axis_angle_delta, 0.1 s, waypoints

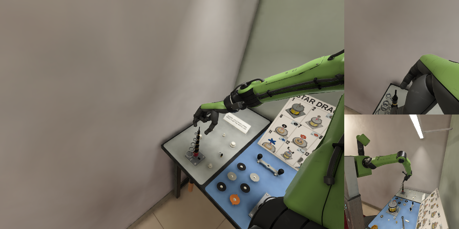R 463 -364 205, -13 44 -89, 96 28 0, 24, tips 15 20 124, 15 74 125, 7 43 74, -10 40 66. Base. Head -27 44. Camera 123 -67 710, 64 -32 -70, -46 -89 -2

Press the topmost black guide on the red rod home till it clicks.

position: -0.1 0.0 -0.1; rotation: -0.82 -0.43 0.36 0.3; gripper: 2.0; thumb: 0.0 0.4 0.0; index: 0.0 -0.4 0.0; middle: 0.0 0.0 0.0; ring: 0.0 0.0 0.0
base: 0.0 0.0 -0.1
head: 0.2 -0.4
